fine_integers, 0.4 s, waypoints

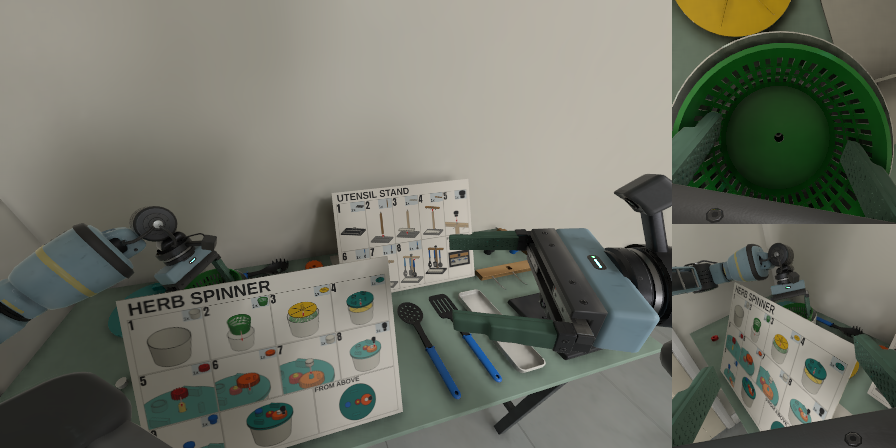R 426 -34 347, -2 96 -28, 100 3 5, 110. L 432 437 92, 3 -37 -93, -100 -9 0, 99. Base. Head 21 34. Camera 198 32 546, 77 30 -56, 36 -93 0
42598,-3400,34695,-13698,-14666,-10841,11000,43155,43724,9157,21111,-19229,4040,9854,0,0,0,3734,5963

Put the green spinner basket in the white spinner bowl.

42604,-3393,34684,-13698,-14665,-10840,11000,43214,43649,8706,21126,-19217,4033,10200,-1,-16,0,3734,5963
